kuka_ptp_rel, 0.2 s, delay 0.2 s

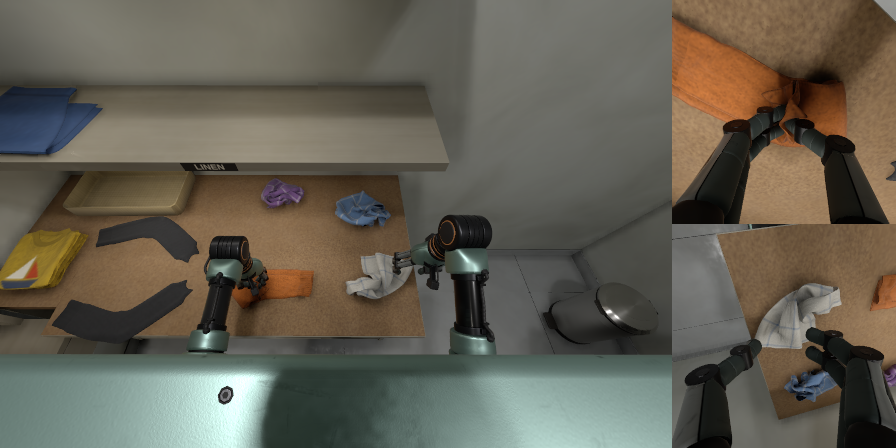R joints -7 1 122 12 -109 -80, 381 -201 972, 9 17 -98, 9 98 18, 49, tips 0 -34 146, 12 32 146, -12 32 146. L joints -6 2 98 2 -92 -62, 384 249 845, 0 0 -100, -47 88 0, 0, tips 0 9 146, 12 -2 148, -12 -5 147. Torso joints 871. Base. Head 0 58. Camera 121 0 1618, 53 0 -85, 0 -100 0

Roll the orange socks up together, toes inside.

L: PTP_REL {A1 -0.12, A2 0.14, A3 0.56, A4 0.14, A5 -0.44, A6 0.06}
